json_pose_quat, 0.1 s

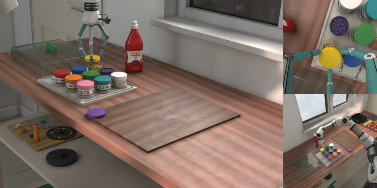R 601 -434 1032, 0 0 -100, -59 81 0, 61, tips 0 -36 199, 32 19 199, -33 19 199. Base. Camera -1226 -797 1603, 93 7 -37, 9 -100 2
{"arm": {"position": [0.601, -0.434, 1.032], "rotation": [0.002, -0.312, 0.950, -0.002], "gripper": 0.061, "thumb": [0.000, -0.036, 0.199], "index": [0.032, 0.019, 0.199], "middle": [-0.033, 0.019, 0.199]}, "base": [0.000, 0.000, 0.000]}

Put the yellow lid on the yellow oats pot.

{"arm": {"position": [0.597, -0.440, 1.028], "rotation": [0.015, -0.307, 0.951, -0.012], "gripper": 0.047, "thumb": [0.000, -0.029, 0.198], "index": [0.021, 0.012, 0.197], "middle": [-0.022, 0.013, 0.198]}}
